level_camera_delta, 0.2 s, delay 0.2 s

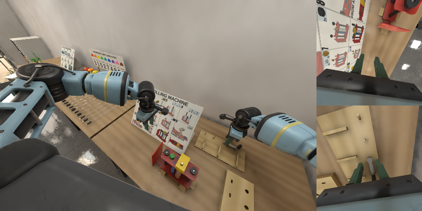R 409 558 338, -1 100 1, 56 0 83, 36. L -49 444 354, 0 100 0, -58 0 -81, 30. Base. Camera 617, 0 65 76, 100 0 0

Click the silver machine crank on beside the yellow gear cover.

R501531500 B500500500
